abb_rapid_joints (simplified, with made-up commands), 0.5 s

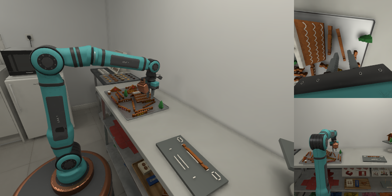R joints 24 -2 103 0 80 158, 583 -231 76, 0 -1 -100, -3 -100 1, 28. Camera -132 -738 473, 73 54 -42, 62 -79 5
MoveAbsJ [23.7,-2.3,102.6,-0.4,79.5,158.1], v10, fine, tool0;
g_MoveTo 27.7;

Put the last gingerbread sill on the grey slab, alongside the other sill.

MoveAbsJ [23.3,-1.7,105.6,0.0,76.1,159.9], v80, fine, tool0;
